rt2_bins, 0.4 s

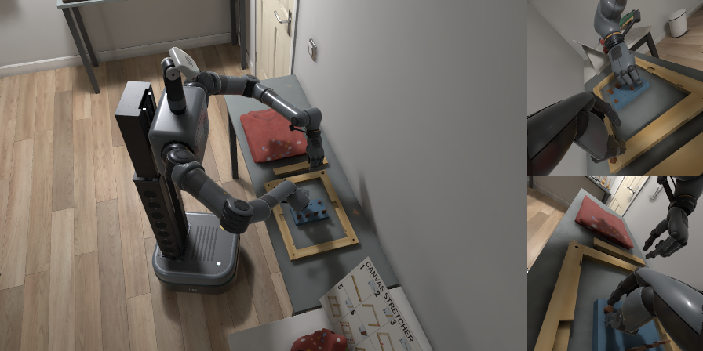R 522 -95 38, 1 0 -100, 18 98 1, 5, tips 17 30 124, 24 58 126, 6 44 75, -13 40 67. L 578 88 104, 1 -1 -100, -32 95 -1, 12, tips 16 -27 123, 25 -66 125, 6 -44 75, -13 -41 66. Base. Camera 429 -1116 1575, -3 61 -79, 100 7 2

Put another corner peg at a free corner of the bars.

0 128 128 128 128 128 128 255 129 137 126 128 123 126 128 128 126 128 128 126 128 128 128 128 128 128 224 128 128 128 128 128 128 128 128 128 128 128 128 128 128 128
